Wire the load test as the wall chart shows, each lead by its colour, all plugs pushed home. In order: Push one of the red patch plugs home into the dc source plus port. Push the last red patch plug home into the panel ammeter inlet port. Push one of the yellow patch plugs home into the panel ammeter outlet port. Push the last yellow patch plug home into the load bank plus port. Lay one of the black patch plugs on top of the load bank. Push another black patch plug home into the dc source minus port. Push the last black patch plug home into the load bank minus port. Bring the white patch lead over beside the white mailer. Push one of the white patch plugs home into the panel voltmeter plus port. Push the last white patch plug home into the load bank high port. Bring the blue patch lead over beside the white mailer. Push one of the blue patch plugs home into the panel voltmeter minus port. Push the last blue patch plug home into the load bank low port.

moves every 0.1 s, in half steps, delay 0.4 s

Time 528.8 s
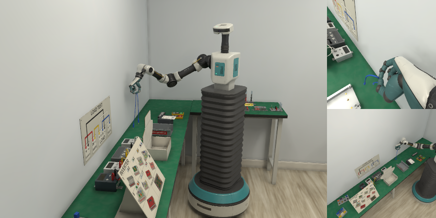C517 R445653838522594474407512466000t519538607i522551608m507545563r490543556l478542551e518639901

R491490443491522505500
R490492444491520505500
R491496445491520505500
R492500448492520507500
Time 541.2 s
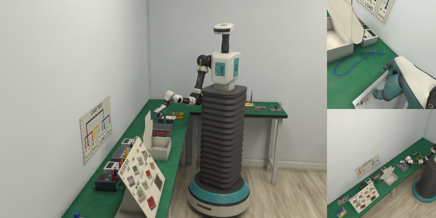C517 R493701806507598480404502474035t515513625i515581626m507544574r490541566l479540559e570675878

R498494627513524525500t500504500
R502496628515524527500t500503499i500494499r500500499
R505498628516524525500t500502500i500499500r500499500
R509502626516522525500
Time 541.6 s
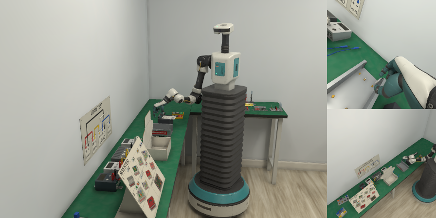C517 R487698836483598489402483493014t515526625i515566626m507544574r490541566l479540559e572677899

R511504627516522525500
R515504625515520524500
R518506625515518524500r500501500
R519508623513516523500
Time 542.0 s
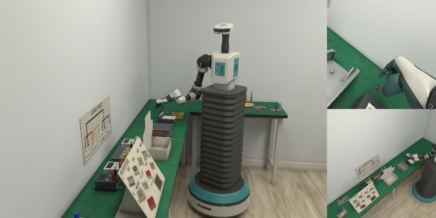C517 R486697863465594502407465507007t515530624i515561625m507544574r490540566l479540559e575673923

R520508624513516523500
R523508624511516521500
R523508621510514520500
R522506613509510517500
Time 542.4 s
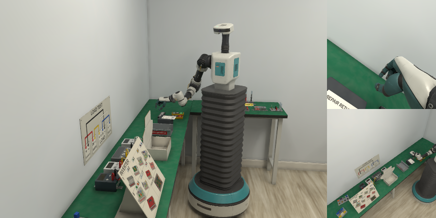C517 R488698890451585517416448515008t515530625i516563626m507544574r490540566l479540559e575660946

R520502596509508515500
R515498572506506512500
R508498539
R503498512
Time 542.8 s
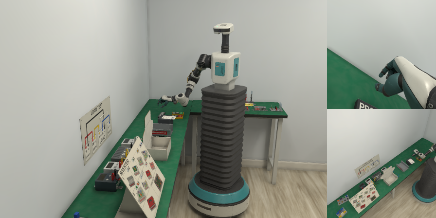C517 R492700917441575529426435519008t515530625i516563626m507544574r490540566l479540559e574644960

hold
hold
hold
hold
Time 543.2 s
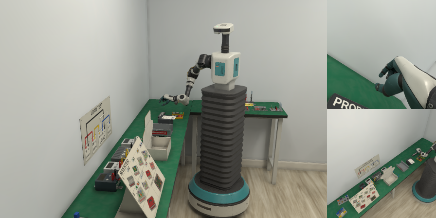C517 R495700933436569534433428519008t515530625i516563626m507544574r490540566l479540559e573635966

R499498494
hold
R501498496
hold
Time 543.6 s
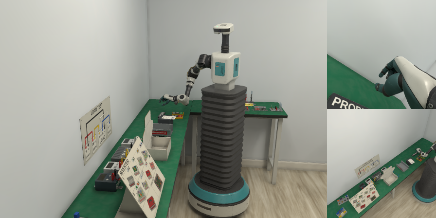C517 R495700933436569534433428519008t515530625i516563626m507544574r490540566l479540559e573635966

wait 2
B501501500
B505503499
B510507499
B516510498
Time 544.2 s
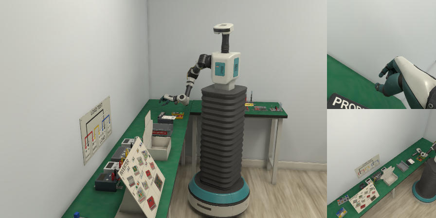C517 R495700933436569534433428519008t515530625i516563626m507544574r490540566l479540559e574636966

R500496490 B522514497
B527517496
B531520496
B535523496
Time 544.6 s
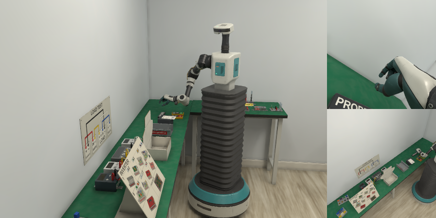C517 R495700930436569534433429519008t515530625i516563626m507544574r490540566l479540559e574636963

B540526495
B544528494
B548531494
B551533494
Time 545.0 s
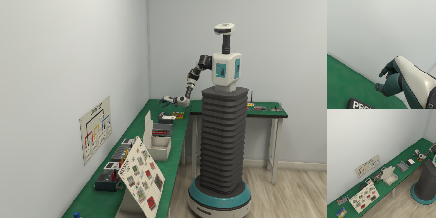C517 R495700916437569535433428520008t515530625i516563626m507544574r490540566l479540559e574636951

B554534493
B555535492
B556536492
B558537493
